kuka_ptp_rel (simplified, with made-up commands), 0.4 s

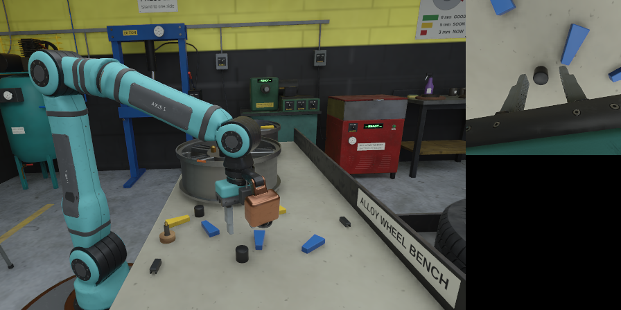R joints 82 -5 116 0 69 44, 138 -513 77, 1 1 -100, 81 -59 0, 49. Base. Camera -382 -809 435, 82 49 -28, 51 -86 -3

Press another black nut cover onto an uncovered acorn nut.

PTP_REL {A1 1.59, A2 0.91, A3 0.26, A4 -0.01, A5 -1.18, A6 -1.59}
